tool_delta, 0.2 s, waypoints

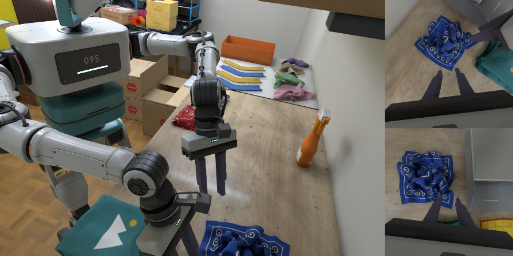R 45 544 245, 37 91 -18, -44 0 -90, 42. L 95 500 419, 16 94 -30, -89 0 -46, 40. Base. Camera 1466, 5 58 81, 100 -9 0

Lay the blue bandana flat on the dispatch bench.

R493499525500500500500 L500500500499500501500 B500500500
